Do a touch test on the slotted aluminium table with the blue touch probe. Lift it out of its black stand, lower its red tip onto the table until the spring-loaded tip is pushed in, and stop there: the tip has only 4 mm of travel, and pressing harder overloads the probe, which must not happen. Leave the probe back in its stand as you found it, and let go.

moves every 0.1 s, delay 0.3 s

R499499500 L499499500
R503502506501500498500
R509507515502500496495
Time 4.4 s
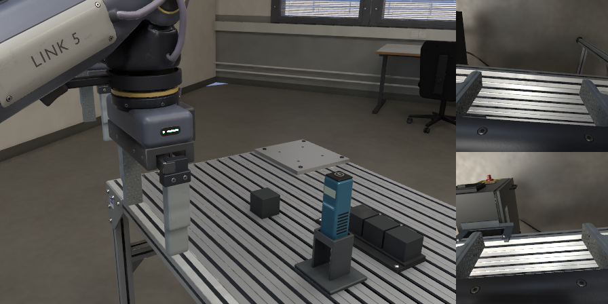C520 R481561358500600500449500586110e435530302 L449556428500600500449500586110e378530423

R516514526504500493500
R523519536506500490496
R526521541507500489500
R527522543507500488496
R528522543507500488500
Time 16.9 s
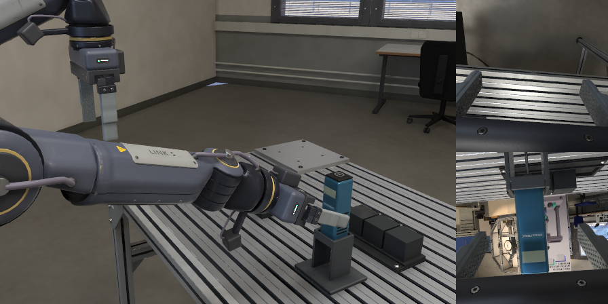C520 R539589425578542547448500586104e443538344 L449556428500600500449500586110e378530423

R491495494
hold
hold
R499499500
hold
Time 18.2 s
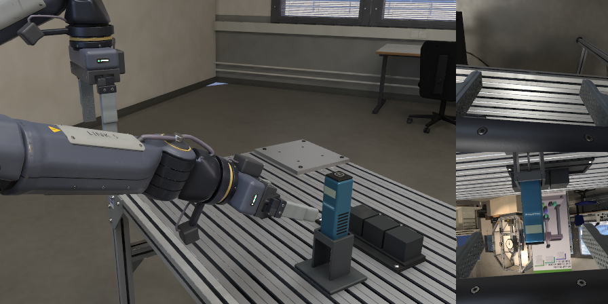C520 R526582418578542546449500586110e434531333 L449556428500600500449500586110e378531423

done
